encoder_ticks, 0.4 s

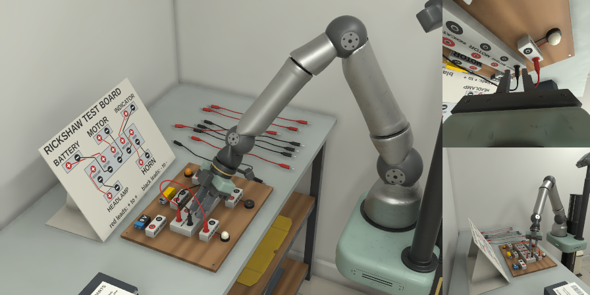R joints -1 23 29 122 40 9 -68, 490 291 73, 33 48 -81, -82 57 0, 24. Torso joints 440. Camera -100 1265 1048, 39 -73 -56, -89 -46 -2
2034,2305,2379,3432,2505,2152,1270,24,440

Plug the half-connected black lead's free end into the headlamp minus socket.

1868,2262,2151,3341,2285,2409,1431,24,441
